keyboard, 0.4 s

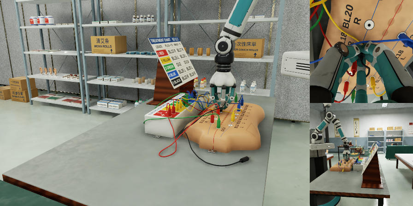R 280 306 1032, 0 100 0, 47 0 -88, 7, tips 0 -11 146, 10 -3 147, 7 9 147, -7 9 147, -11 -3 147. Base. Camera 395, 0 27 96, 100 1 0

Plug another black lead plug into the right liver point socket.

> f5 z28 thumb 0 6 -6 index -7 2 -10 middle -4 -6 -10 ring 4 -6 -10 little 7 2 -10
